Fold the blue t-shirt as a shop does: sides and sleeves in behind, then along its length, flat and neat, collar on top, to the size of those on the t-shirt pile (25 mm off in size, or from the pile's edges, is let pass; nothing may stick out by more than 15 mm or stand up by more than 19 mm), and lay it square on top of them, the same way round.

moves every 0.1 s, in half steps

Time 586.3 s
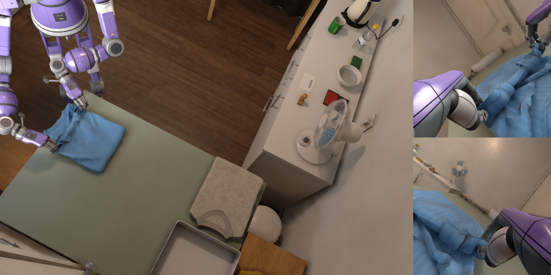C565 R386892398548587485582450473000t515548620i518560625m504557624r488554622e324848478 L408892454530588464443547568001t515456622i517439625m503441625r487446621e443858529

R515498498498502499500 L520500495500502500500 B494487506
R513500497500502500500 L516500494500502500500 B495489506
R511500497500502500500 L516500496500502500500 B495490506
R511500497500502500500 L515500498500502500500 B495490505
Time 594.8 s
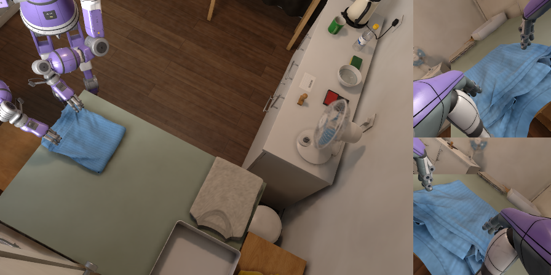C565 R379889411515599495594484470096t515488623i521605624m504606625r488607621e306847478 L396889455513599492418515555096t515512623i521396625m504394625r487393622e424856524

R500526500 L499526502
R500532500 L499530502
R499528502 L502528501
R499522502 L500522500
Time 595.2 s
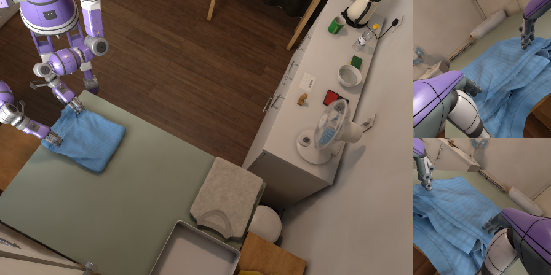C565 R379895411515599495594484470096t515488623i521605624m504606625r488607621e307848479 L396895455513599492418515555096t515512623i521396625m504394625r487393622e424857525

R500516500 L500516500
hold
R500504500 L500504500
hold
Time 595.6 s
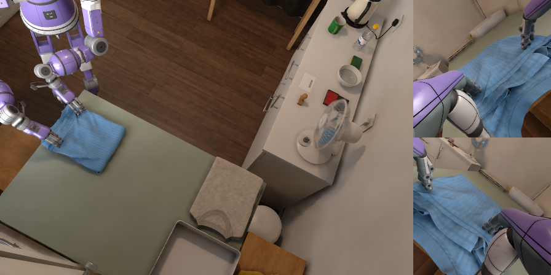C565 R379896411515599495594484470096t515488623i521605624m504606625r488607621e308849479 L396897455513599492418515555096t515512623i521396625m504394625r487393622e423857526

hold
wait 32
R500510500 L500510500497500497500e503498497
R500520500 L500522500495500495500
R500524500499500498500 L500526500497500495500
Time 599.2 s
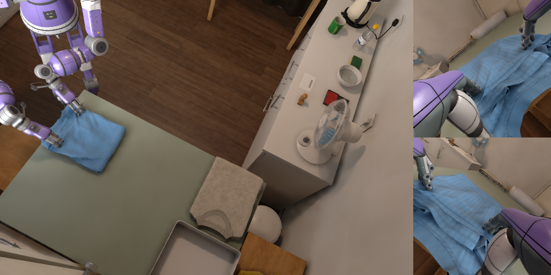C565 R379898411515599495594484470096t515488623i521605624m504606625r488607621e308849479 L396899455515598490418518555096t515512623i521396625m504394625r487393622e423857526

R500520500 L498520499
R500512500 L499512502
hold
L500502500
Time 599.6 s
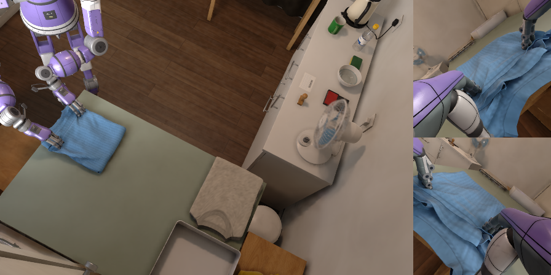C565 R379901411516599495594483470096t515488623i521606624m504606625r488607621e309850480 L396902455516598490419519555096t515512623i521395625m504393625r487393622e423858527

Rt500502501i500498501m500498500r500497500 L500502500500500500500t500498501i500501500m500503500r500503500
L500500500m500504500
Rt500504502m500498500r500497500 L500500500t500496501i500503501
R502500499501500498500t500506502i500498501m501500500r500495500 L501500498500500500500t500496501i500499500m500501500r500505500
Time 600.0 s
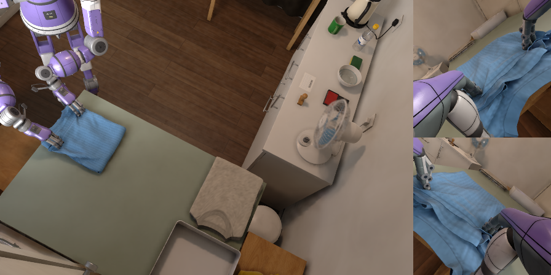C565 R379901411516599495594483470096t515491624i521604625m504605625r488604621e309850480 L396902455516598489419519555096t515508624i521399626m504396625r488396622e423858527

R504500499t500513503i499494502m500498501 L503502497t500488503i500503501m500503501r500505500
R505500497t500524503i499487503m500494501 L505502497499500498500t500498500i500502500m500506500r500503500
R507500498t501535501i499481504m500490501 L505500495t500497500i500502500m500505500r500504500
R507498498499500502500t501533498i500482502m500490500 L505500497t500501499i500500499m500505500
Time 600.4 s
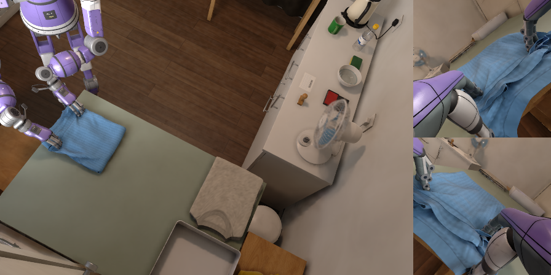C565 R379901411517598495594483469073t516506627i520591628m504598626r488600621e310850480 L397901454518598489419521555087t515504625i521403627m504400625r488402622e423857526

R511494497501500504500t501531497i500486501m500493500r500498500 L505500497i500501498m500505500r500504500
R514494495501500504500t501530496i500489500m500495500r500497500 L507500496i500503498m500505500r500503500
R515498498503500505500t500524496i500494499r500496500 L508500494501500502500t500500499i500505499m500505500r500504500
R517498498501500504500t501523495i500496498m500497499r500496500 L507498496503500505500t500498499i500502499m500505500r500504500
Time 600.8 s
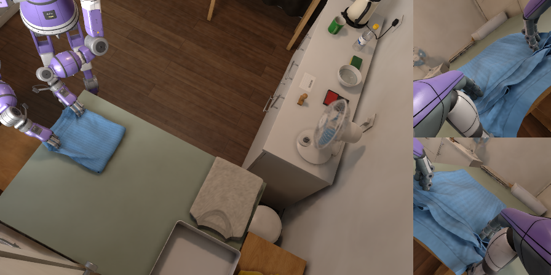C565 R379900410512599496594488469059t516512626i520580628m504592626r488596621e311849478 L398901454517598489419520555082t515503625i521407625m504405625r488406622e423857526

R517496496t501526494i500495498m500496499r500496500 L505496495503500505500i500505500m500505500r500504500
R517496496500498500500t501530493i500493498m500494499r500495500 L507496496503500505500t500496500m500505500r500504500
R517494496t501529493i500491497m500490499r500491500 L507498496503500505500t500495500i500506500m500505500r500505500
R519494497499500498500t501523496i500496499m500493500r500489500 L507498496504500507500t500495500m500505500
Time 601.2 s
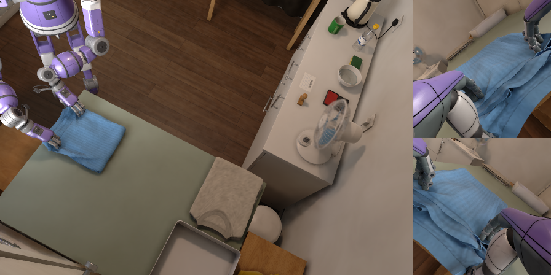C565 R380901410511599497594489469056t516508625i520575625m504585625r488589621e312848478 L399900453513599491418516555072t515498624i521412625m504410625r488411622e425857526

R519494497497500495500t500519497i500500499r500490500 L507496496504500507500t500495500m500504500
R519494497t500518498i500503500r500493500 L507498496503500505500t500498500m500501500r500502500
R519494497499498496500t500516499i501505500 L507500498t500484500i500510500m500505500r500506500
R517494496t500515499i501505500m500501500 Lt501472497i500517499m500508499
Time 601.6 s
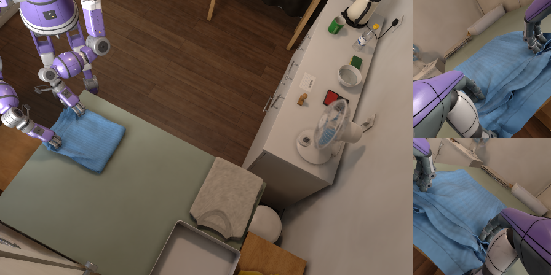C565 R382900410513599496594487469062t515503624i521577625m504582625r488580621e313849478 L400900452510599493418513556058t515489625i521418625m504414625r488416622e426857526

Rt500515500i500505501m500502500 Lt501471496i500517498m500509499r500506500
Rt500515500 L502502499t501484497i500512498m500510499r500508500
Rt500514500i500503500 Lt500497499i500507499m500510500r500512500
Ri500503500m500501500 Lt499504501i500504500r500511500
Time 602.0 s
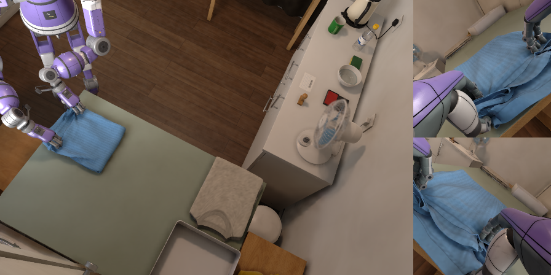C565 R382900409513599496594487469066t515501624i521580625m504584625r488580621e313849477 L400900452510599493418513556026t516469622i521432624m504425624r488427622e426857526

Rt500514500 Lt499506502i500502501r500508500
Rm500501500 Lt499505502r500505500
Lt500504501m500503500r500504500
Lr500504500
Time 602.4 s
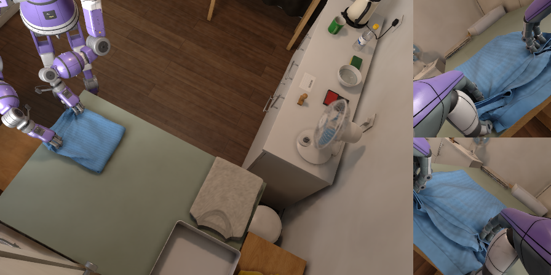C565 R382900409513599496594486469067t515501624i521581625m504585625r488580621e313849477 L400900452510599493418513556030t515475624i521432625m504428625r488433622e426857526

hold
Rt500515500 Lt500501500
Ri500501500 Lt500501500
hold
Lt500501500
Li500500501m500501501
Lt500501501
hold
Lr500501500
Lt500499500i500502500m500502500r500502500
hold
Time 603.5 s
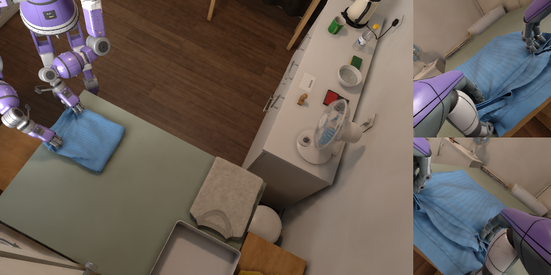C565 R382900409513599496594486469067t515501624i521581625m504585625r488580621e313849477 L400900452510599493418513556032t515478625i520432626m504429626r488436622e426857526

R504492501499500502500t500513500i500502500m500501500r500501501 L505502497499500498500i501500500r500499500
R501490502500500506500t500509500i500504500m500502500r500505501 L507500496497500495500t500501500i501497500m500500499r500494500
Rt500503500i500506500r500507500 L505500497495500495500i500495500m500498500r500491500
Rt500499500i500501500m500499500r500503500 L502502499495500495500i500495500m500497500
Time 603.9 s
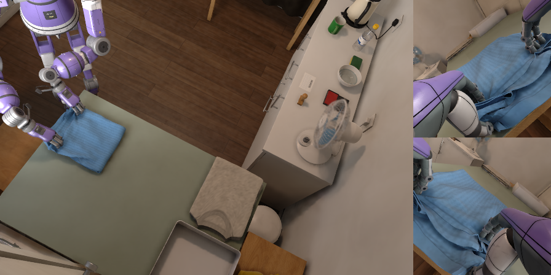C565 R382899410510599496595489469061t515510624i521585626m504586625r488584622e313848477 L401900452513599491418516555033t515478624i521431626m504430625r488432622e426856525

R502500499 Lt500501500i500496500
R505502497501500498500t500503500m500497500r500497500 Li500497499m500498500
R507502498499500496500t500508500i500497500r500495500
R504502499499500496500t501521498i500490499m500495499
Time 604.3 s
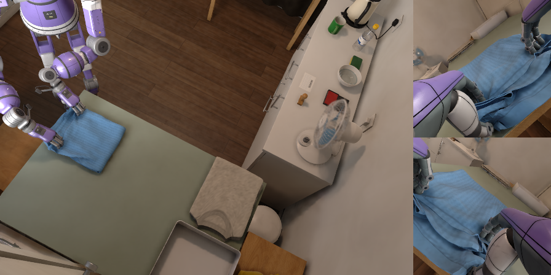C565 R383899409512599496594488469058t515511624i521583626m504584625r488583622e314848477 L401900452515598490419518555036t515478624i521427625m504427625r488428622e426857526

Rt502531494i500483498m500491499r500496500 Li500500501
Rt501521496i500487498r500495500 Li500501501
Rt500507499i500493499m500493500r500492500
Rt499497502i500498500m500494500r500490500 Li500501500
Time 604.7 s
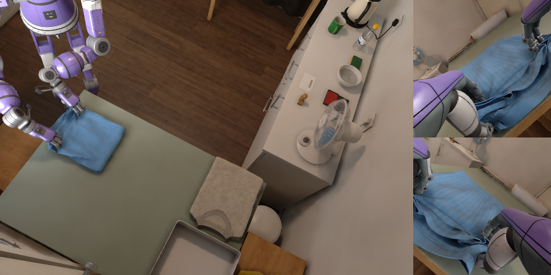C565 R383900409513599496594487469020t516537620i521568624m504575624r488576622e314848477 L401900452515598490419518555036t515479624i521428626m504427625r488428622e426857526

Rt499494503i500500501r500492500
Rt499494502i500501501r500494500 Lm500500501
Rm500498501r500496500
Rt500497501r500497500
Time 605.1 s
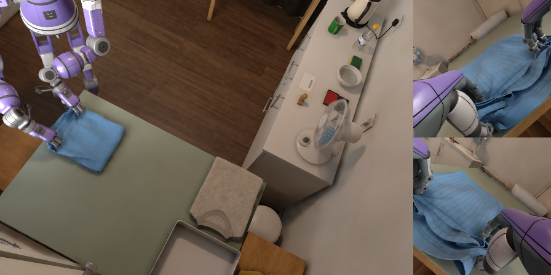C565 R383900409513599496594487469025t515530623i521569625m504571624r488568622e314848477 L401900452515598490419518555036t515479624i521428626m504428626r488428622e426857526

Rt500498501
Rr500498500
hold
Rt500499500m500499500
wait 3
Lm500499500
hold
Lt500499500i500502500m500501500r500502500
R501500498499500496500i500500501 Lt500493499i500504499m500502499r500506500
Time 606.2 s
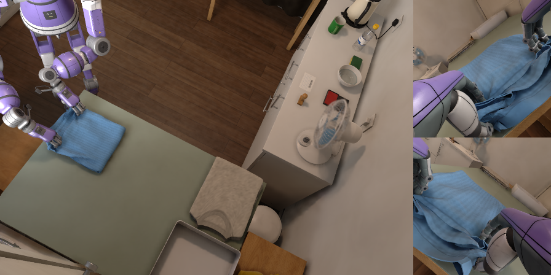C565 R383900409513599496594487469028t515527624i521569625m504570625r488565622e314848477 L401900452515598490419518555036t515479624i521428626m504428626r488428622e426857526

R502500494496500491500i500501501m500499500r500502500 L502502501501500498500t501482496i500510498m500506498
R503500497497500489500t500501500r500501500 L502502499t502471491i500516495m500509497r500505500
R503500497497500489500t501514497i500493499m500496499r500499500 L503500497499500498500t503469488i499518494m500511497
R504502499497500489500t503526492i500486496m500492498 L503500497497500495500i499516495m500509498r500504500
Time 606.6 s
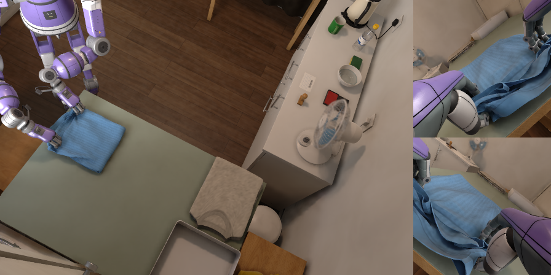C565 R384899409520598494593479470024t515529624i521568625m504569625r488566622e313849478 L402900451516598489419519555008t516459620i521437623m504434624r488434622e426856525

R504502499496500491500t504533486i500481493m500489496r500498500 L504502499495500495500m500508498
R504502499496500493500i500485495m500490497r500497500 L504502499496500493500t502482492i500516495m500509498r500504499
R504500499498500493500t502519491r500497500 L504502499496500493500i500517495r500504499
R504502499498500491500t502519491 L503502497496500493500t503480491i500518494m501509497r500504500
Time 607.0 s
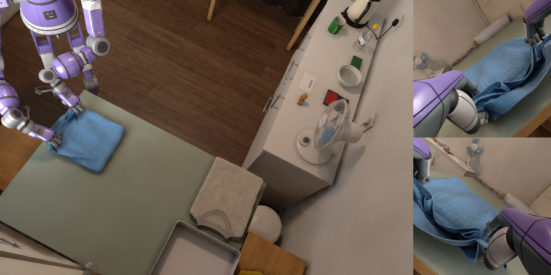C565 R385899408526596492592473471003t517544620i521562624m504562623r488563622e314850480 L402900451521597486420525555006t516458620i521438624m504437624r488438622e425856525

R505500497498500491500t502520490i499485495m500493498r500497500 L505504497494500492500i499518494m501509497r500504500
Rt502521490i499483494m500492498r500496500 Lt502479490i499519493m501509497
L504502499499498498500m500509497r500503499
Rt502522489m501492497 Lt502478490m500509497r500503499
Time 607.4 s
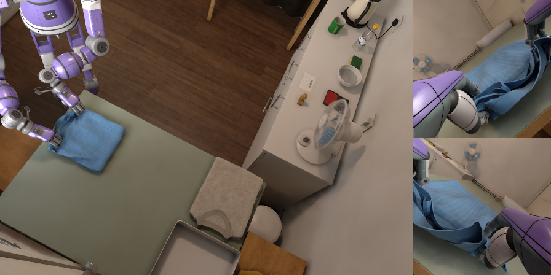C565 R386899408529595491591469471002t517544621i521562625m504561624r488559622e314851480 L403899450524596483421530554005t517458621i522438625m504438624r487440622e425856525

Rt502523488i499482493m501491496r500498499 Li498519493m500510496
Rr500498499 L502504501t502477489r500503500
Li498520492r500503500
Ri498481493 Lm501510496
Lr500503499
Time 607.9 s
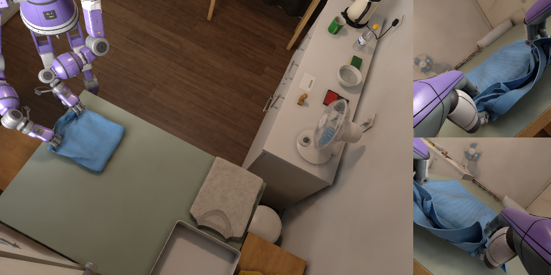C565 R386899408529595491591469471002t517544621i521562625m504560624r488558622e314851480 L403899450525595483421530553005t516458621i520438625m504439625r487442623e425856525

hold
Rr500498500 Lt503476488i500521492
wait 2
Rm500491497 Lm500510496
hold
Rt503524488
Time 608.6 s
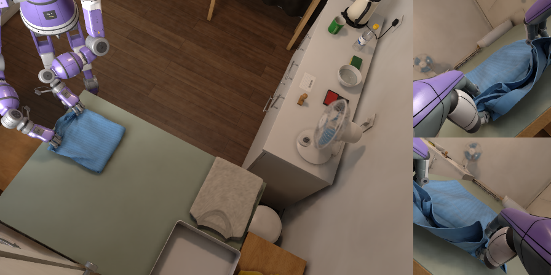C565 R386899408529595491591469471002t517544621i520562625m504560625r488557622e314851480 L403899450525595483421530553005t517459621i522439625m504439625r487442622e425856525

R500496500i500480493 L502498501r501503499
R500490500m500491496 L504490501
R502484499t503525487i500480492r500498500 L504486499
R502482499i499479492m501490496 L502484499t502475488e508494492
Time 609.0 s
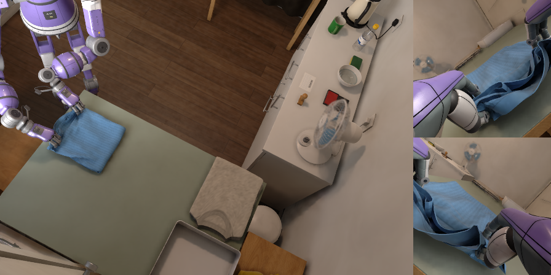C565 R386897408529595491591469471002t517544622i521562625m504560625r488557622e313851480 L403897450525596484421530553004t517459621i522439625m504440625r488442622e425856525

R502478501500502500500 L502478499501502498500m501510496
R500474500r500498499 L504474499499502498500
R500470500499504498500t503526486 L504470499499502498500i498521492r500503499
R500470500 L504470499499502498500m500511495
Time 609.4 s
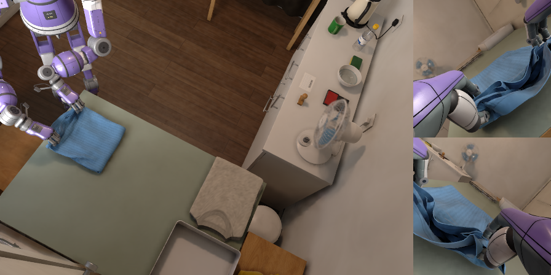C565 R386891408530595490590468469002t517543622i520561626m505559625r487556622e311850480 L404892450526595483422531554004t517458622i523439626m505440625r487443622e428855524

R501472502501502498500 L504470499t502475487i497522491
R502470501501502498500m500490495 L504470499499502498500t502474487r500503499
R502470501499502498500 L504470499
R500470500499502498500 L504470499499504498500
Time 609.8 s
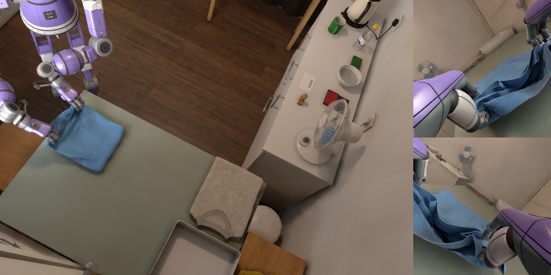C565 R387885408531594489589467468002t516543622i520561626m505559625r487556622e310850480 L405885450527595481423533555004t516458622i519439626m504440625r487444622e429854523

R500470500499504498500 L505472497
R500470500 L506472500
R501472502501502498500 L506470500498502499500e513490491
R502472501501502498500 L504472499499502498500
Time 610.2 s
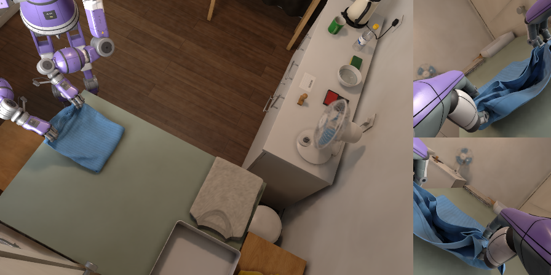C565 R387879408532594488588466467002t516543622i520561626m504559625r487556622e308849480 L406879449527594480425534556004t516458622i519439626m504440625r487444622e432853522

R500480500 L502480499
L500492500
hold
R500500500
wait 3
R502500501
hold
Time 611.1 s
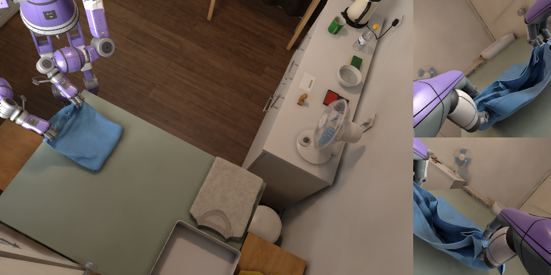C565 R387877408532594488588466466002t516543622i520561626m504559625r487556622e308849480 L407877449528594480425534556004t516458622i519439626m504440625r487444622e432852521

hold
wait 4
R500498500500502500500 L502498501500502500500
R503486503499504498500 L508486500499504498500
R505474503497506495500 L516474500497506497500
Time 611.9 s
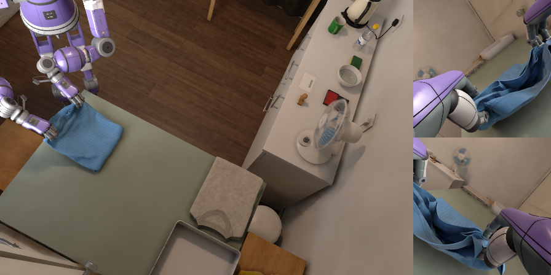C565 R388876408533594487587465465002t516543622i520561626m504559625r487556622e308849480 L407876449528594479426535557004t516458622i519439626m504440625r487444622e433852521

R507468506498508493500 L521468499495508495500
R509470506498510493500 L521468499495510495500
R509468506497510495500 L521468499495510495500
R509468506497508495500 L521468499497508495500
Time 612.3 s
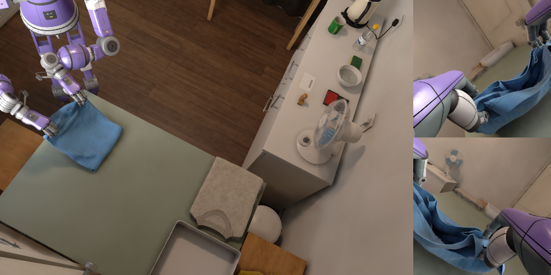C565 R389869409536592483583461460002t516543622i520561626m504559625r487556622e307850482 L411870449530592474431539561004t516458622i519438626m504440625r487444622e439850521

R509468506498508493500 L521470499497508495500r500503500e532486498
R509470506498510493500 L519468499495508495500e532484498
R509468506495510495500 L521468499495508495500
R509466506495508495500 L521468497495508497500
